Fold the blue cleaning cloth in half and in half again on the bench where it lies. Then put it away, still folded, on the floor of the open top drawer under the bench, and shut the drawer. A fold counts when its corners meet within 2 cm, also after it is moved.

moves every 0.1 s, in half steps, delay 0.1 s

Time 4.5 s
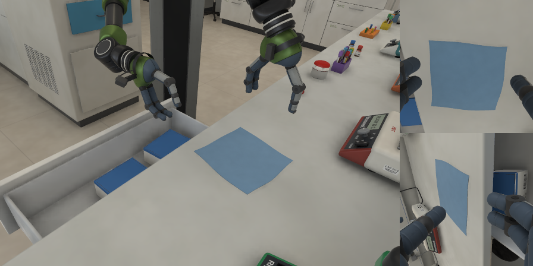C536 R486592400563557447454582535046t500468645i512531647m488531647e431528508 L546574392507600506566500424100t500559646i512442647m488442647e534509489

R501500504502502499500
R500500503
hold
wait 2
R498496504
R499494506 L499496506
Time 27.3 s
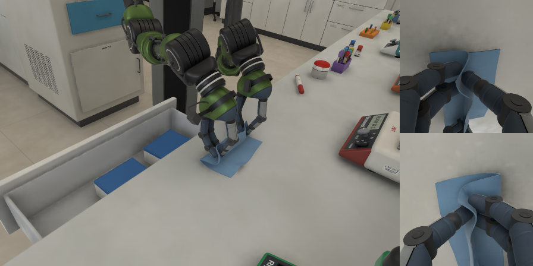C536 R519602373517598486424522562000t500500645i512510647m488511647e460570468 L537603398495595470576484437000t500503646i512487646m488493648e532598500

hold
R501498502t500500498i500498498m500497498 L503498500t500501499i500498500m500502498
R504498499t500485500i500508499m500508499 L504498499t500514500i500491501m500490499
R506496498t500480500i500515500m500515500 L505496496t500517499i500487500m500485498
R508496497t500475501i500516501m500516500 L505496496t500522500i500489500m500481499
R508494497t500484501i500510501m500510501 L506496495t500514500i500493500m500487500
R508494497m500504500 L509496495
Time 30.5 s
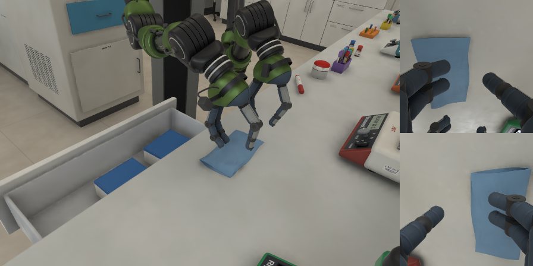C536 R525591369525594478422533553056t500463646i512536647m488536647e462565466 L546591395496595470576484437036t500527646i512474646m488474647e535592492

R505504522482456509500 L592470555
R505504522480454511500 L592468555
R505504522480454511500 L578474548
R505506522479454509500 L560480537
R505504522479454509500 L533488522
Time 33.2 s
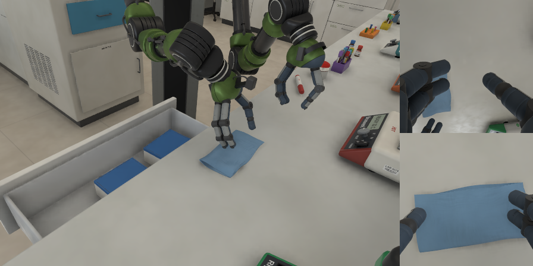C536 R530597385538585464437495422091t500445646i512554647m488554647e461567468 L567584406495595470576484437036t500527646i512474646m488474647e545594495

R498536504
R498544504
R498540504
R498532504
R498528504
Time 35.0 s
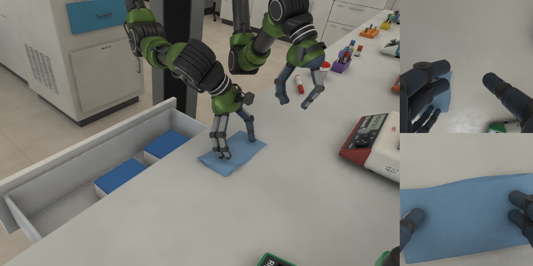C536 R531606385532585458426495433093t500444645i512554647m488555647e461573472 L567584406495595470576484437036t500527646i512474646m488474647e545594495

R500502503499550498500
R498500501499552498500t500500501m500499500
R498500501500552500500
R497500502500552500500t500501501
R495502504500552500500
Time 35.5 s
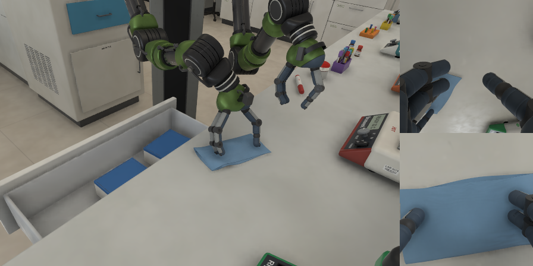C536 R531606385516585450408495462093t500444645i512554647m488554646e463579478 L567584406495595470576484437036t500527646i512474646m488474647e545594495

R494502505500552500500
R492502503500552500500
R491502505500552500500t500502500
R489502506498552501500
R488502507498552501500
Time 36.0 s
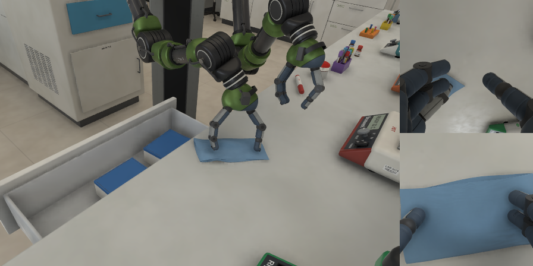C536 R529606385498585448400495496092t500445646i512554647m488554646e466582482 L567584406495595470576484437036t500527646i512474646m488474647e545594495

R486502508498550501500
R483502508500552500500m500499501
R482502509500552500500
R480502511500552500500
R477502513498552501500
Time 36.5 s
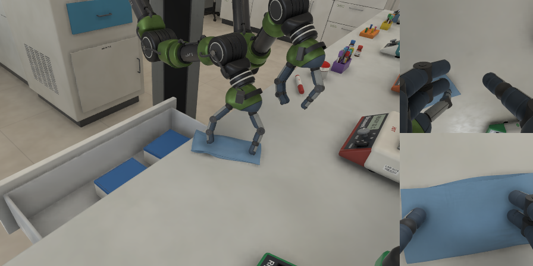C536 R526606386480585452405495530091t500445645i512554647m488554647e469582485 L567584406495595470576484437036t500527646i512474646m488474647e545594495

R477502516498552501500
R474502515498552501500
R474502515500550500500t500500501
R474502515500544500500
R482502512500532500500m500501499
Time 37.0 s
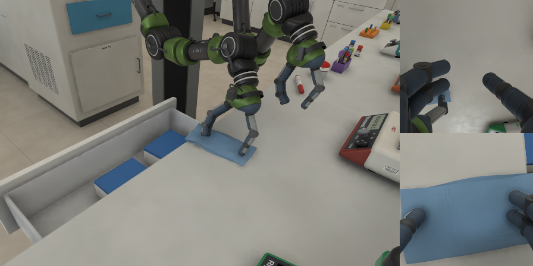C536 R522606389465585461421495561092t500445646i512554647m488553647e473580485 L567584406495595470576484437036t500527646i512474646m488474647e545594495

Rm500501500
Rt500504500i500497500m500498500
Rt500509500i500494500m500494500
Rt500511500i500493500m500492500
Ri500494500
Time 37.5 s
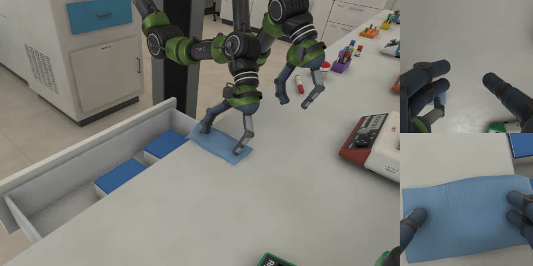C536 R520606390461585465428495569085t500449646i512550647m488551647e474579486 L567584406495595470576484437036t500527646i512474646m488474647e545594495

Rt500506500i500495500m500493500
R495496504499500498500i500496500
R492476506498498494500
R486460511497496487500t500505499i500496499m500494500
R476460519495492474500t500509499i500493500m500491500
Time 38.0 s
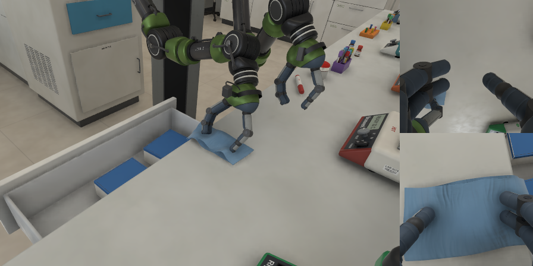C536 R520605391462585464427496568071t500456646i512544647m488544646e474579486 L567584406495595470576484437036t500527646i512474646m488474647e545594495

R467472526493490462500t500510499i500491500m500490500
R461486531490488455500t500501500i500499500m500499500
R459492532490486452500t500505500i500493500m500495500
R459496532490486452500t500504500i500495500m500495500
R460496534490486452500m500495500
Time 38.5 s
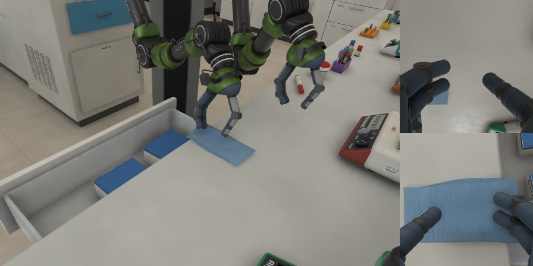C536 R514601395489590457424520562054t500465645i512536647m488536647e463591492 L567584406495595470576484437036t500527646i512474646m488474647e545594495

R460496534488486453500t500504500i500495500m500495500
R460496534487486452500t500504500i500495500m500495500
R467498529491488459500i500497500m500497500
Rt500501500i500498500
Rt500502500i500498500m500498500
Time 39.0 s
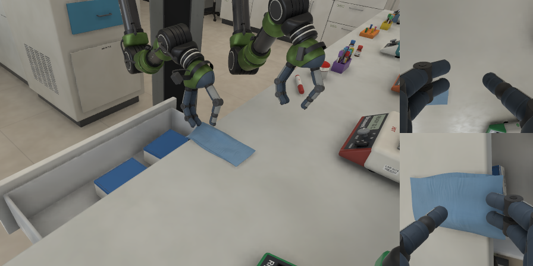C536 R508600401521584451430548553042t500471645i512530647m488529647e448603503 L567584406495595470576484437036t500527646i512474646m488474647e545594495

R497498502t500500501
Rt500503500i500497500m500497500
Rt500499500i500499500m500499500
hold
R491498507497496490500t500499500i500501500m500501500
R482500516494494477500
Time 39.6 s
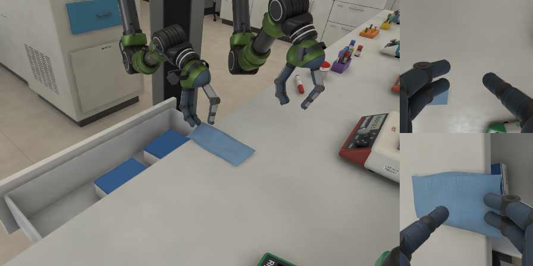C536 R508600402524584451431550552039t500471645i512527647m488527647e446604505 L567584406495595470576484437036t500527646i512474646m488474647e545594495

R472502522493490465500
R467502526491488459500
R467504526489488457500
R468508528488488456500
R471520525489488457500
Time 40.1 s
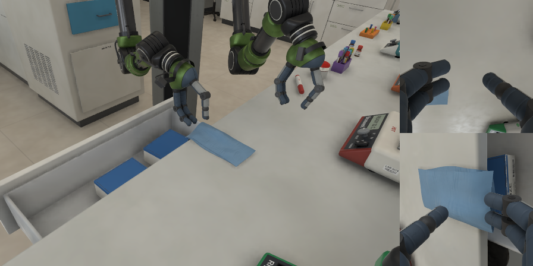C536 R504601406543574449440566545040t500471645i512528647m488528647e438609513 L567584406495595470576484437036t500527646i512474646m488474647e545594495

R475536520491488459500
R482552512494492469500
R492560503
R498548501
R501530502
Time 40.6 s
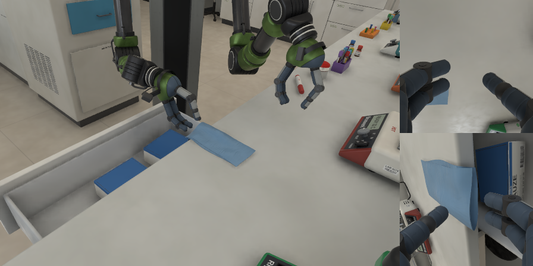C536 R500607409563558448455582536040t500471645i512528647m488528647e431612524 L567584406495595470576484437036t500527646i512474646m488474647e545594495

hold
hold
hold
R513502490
R527504479i500499500
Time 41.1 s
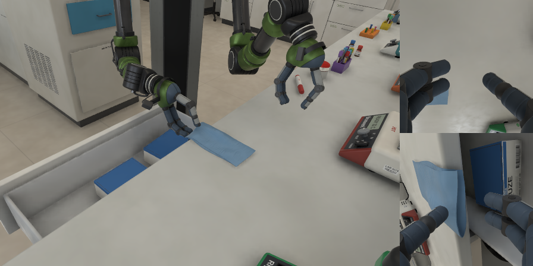C536 R500611409564557448456582536040t500471645i512528647m488528647e431612525 L567584406495595470576484437036t500527646i512474646m488474647e545594495

R536504471t500503499i500497499m500497499
R537500473t500503500i500496500m500497500
R526492482t500502500i500498500m500498500
R514486492t500505499i500496499m500497499
R504478499t500504500i500496500m500496500
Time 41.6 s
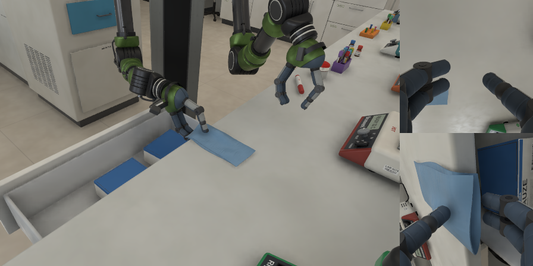C536 R506612404564557448456582536034t500474645i512525647m488526646e434611519 L567584406495595470576484437036t500527646i512474646m488474647e545594495

R500476503i500495500
R498474504t500503501m500497501
R497476502t500503500i500496500m500496500
R498476501t500504500i500496500m500496500
R500476500t500504500i500496500m500495500
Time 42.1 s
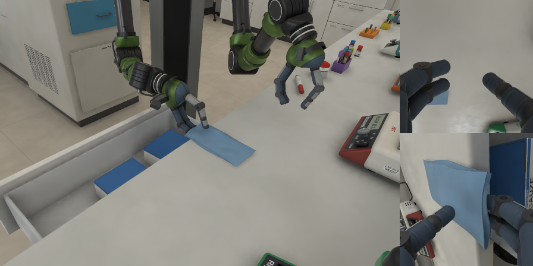C536 R506607404564557448456582536023t500479645i512519646m488520646e434611518 L567584406495595470576484437036t500527646i512474646m488474647e545594495

R503476498t500504500i500496500m500496500
R508480497t500504500i500500501m500495500
R508488497t500504501i500500499m500500499
R508494497t500504500i500498499m500501500
R504500499t500505500
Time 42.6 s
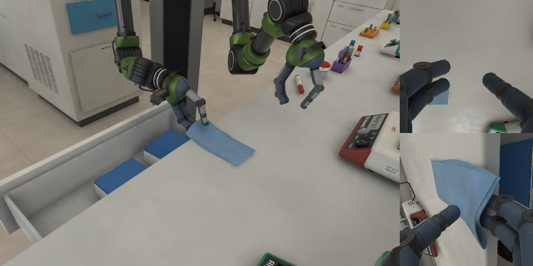C536 R507604403563558448455582536017t500485646i512523648m488516646e435610517 L567584406496595470576484437036t500527646i512474646m488474647e545594495

R503502500t500506500i500497499
Ri500498499m500501500
Rt500505500
Rt500505500
Rt500505500i500499500
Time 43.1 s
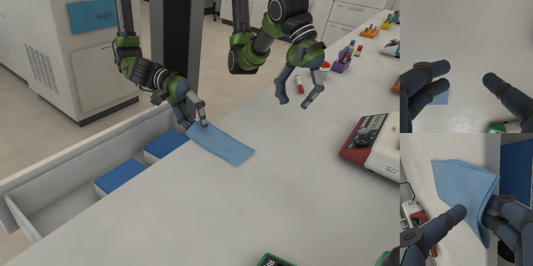C536 R507604403563558448455582536011t500492646i512523647m488518646e435610516 L567584406496595470576484437036t500527646i512474646m488474647e545594495

Rt500505500i500499500
Rt500502499i500498500m500498500
Rt500505497i500494499m500495499
Rm500495499
R503500500500500500500m500496499
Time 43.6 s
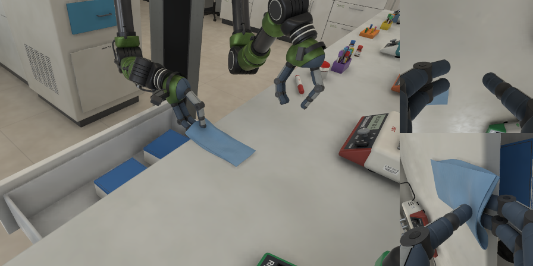C536 R507604403563558448455582536003t500499644i512523647m488516646e435610516 L567584406496595470576484437036t500527646i512474646m488474647e545594495

R506488498506500508500
R509474495514500517500
R514462492521500527500
R513460490525500531500t500502499i500497499m500497499
R513460487527500535500t500503499i500497499m500496499
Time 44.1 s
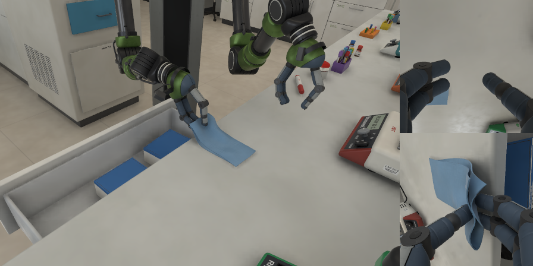C536 R509601402558567453448574542000t500500643i512518646m488515646e437609512 L567584406496595470576484437036t500527646i512474646m488474647e545594495

R516462485527502535500t500504498i500497499
R522462483527502535500t500505498i500497499m500495498
R525464480527502535500t500505497i500496499m500494498
R528468478527500535500
R531470475527500535500t500505498
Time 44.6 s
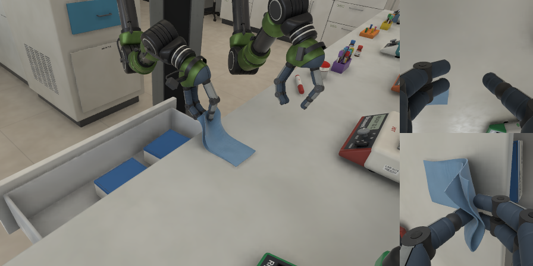C536 R512595399539586468433551554000t500501643i512516645m488515646e446600496 L567584406496595470576484437036t500527646i512474646m488474647e545594495

R535474473527500535500
R537476473525500531500
R529482479519500524500
Rm500493498
hold
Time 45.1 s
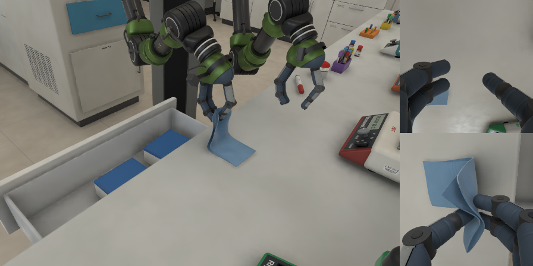C536 R519591394520597484425526561000t500501643i512516645m488515646e458585481 L567584406495595470576484437036t500527646i512474646m488474647e545594495

R498496501
Rt500505498i500496499
hold
R503500498501500502500
R516504485502500503500t500506497
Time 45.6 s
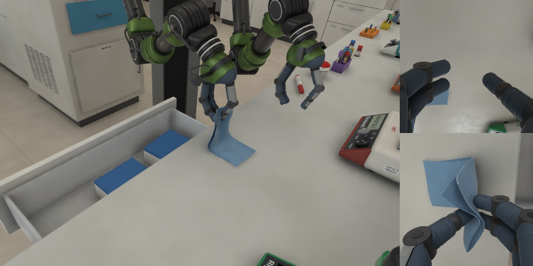C536 R519591393519597485425524561000t500501643i512516645m488515646e459583479 L567584406495595470576484437036t500527646i512474646m488474647e545594495

R529510475505500506500
R535518467505500506500
R535526467505500506500
R530532471504500505500
R524534476501500504500
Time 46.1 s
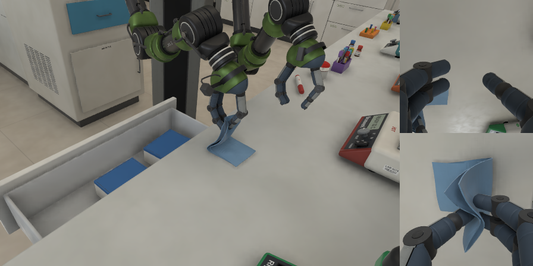C536 R525594388515598488424519562000t500501643i512516646m488515646e463577475 L567584406495595470576484437036t500527646i512474646m488474647e545594495

R518534481
R511530489
R505518493500500500500
R502508499
hold
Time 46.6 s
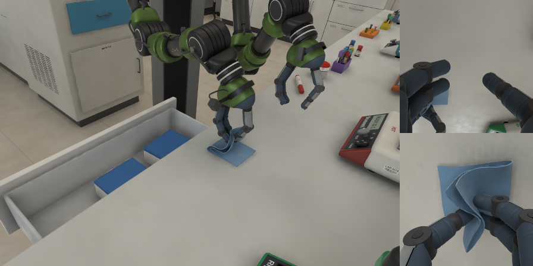C536 R528600384513598489424517562000t500501643i512516646m488515646e465573473 L567584406495595470576484437036t500527646i512474646m488474647e545594495

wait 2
R500504500t500504498
R503506498t500493501i500502500m500500499
R506506495t500477502i500509501m500509500
R506502495t500475502i500512501m500513500
R506498495t500477501
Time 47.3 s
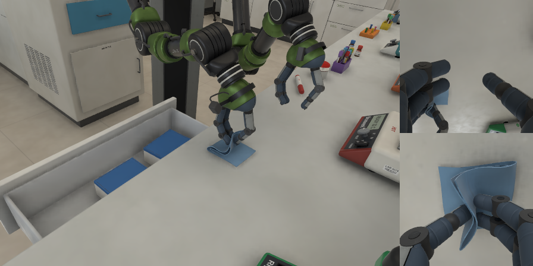C536 R529601384513599489424517562005t500494644i512518646m488516646e466572473 L567584406495595470576484437036t500527646i512474646m488474647e545594495

R508496497t500487500
R508492497
R508490494
R508488494498500497500m500501500
R508484494494500492500
